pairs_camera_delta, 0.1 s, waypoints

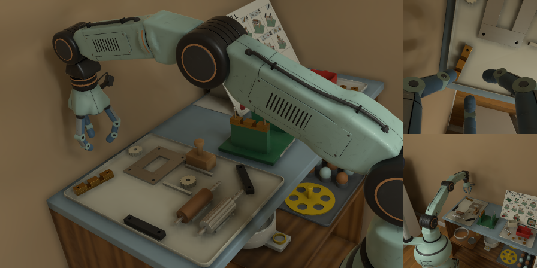R -256 10 1123, 4 81 58, 59 45 -67, 43, tips 0 -30 147, 25 15 147, -25 15 147. Base. Camera 713, -9 -85 -52

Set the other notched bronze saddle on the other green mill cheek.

position x=-22 y=+68 z=+35 rotation rx=+0.1 ry=-4.6 rz=-2.6 grip=-1 thumb thumb_x=+0 thumb_y=+0 thumb_z=+0 index index_x=+0 index_y=+0 index_z=+0 middle middle_x=+1 middle_y=-1 middle_z=+0 | base forward=-1 left=+0 turn_left=+0.0
